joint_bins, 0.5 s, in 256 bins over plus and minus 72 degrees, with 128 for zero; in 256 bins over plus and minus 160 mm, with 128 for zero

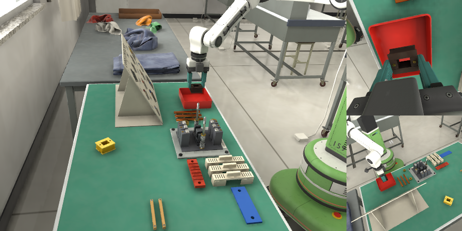R joints 89 88 -125 100 81 -56 -54, 656 -401 86, 0 0 -100, 93 -37 0, 54. Torso joints 529. Base. Camera 1409 638 639, -46 -74 -49, -86 50 4

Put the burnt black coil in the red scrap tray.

126 122 126 122 124 130 127 118 128 128 128 128
